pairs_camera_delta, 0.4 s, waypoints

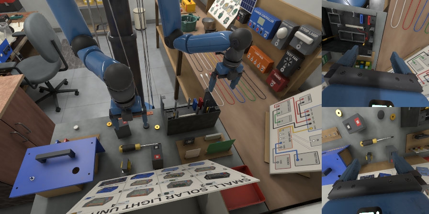R -112 63 596, 1 64 76, 99 -13 9, 94. L 280 -92 722, 1 64 77, 99 -13 9, 94. Base. Camera 726, -1 -64 -76

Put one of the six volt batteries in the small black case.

R: position x=-1 y=+0 z=+0 rotation rx=+0.0 ry=+0.1 rz=+0.0 | L: position x=-1 y=-1 z=+0 rotation rx=+0.0 ry=+0.1 rz=+0.0 | base forward=+14 left=+88 turn_left=+1.8
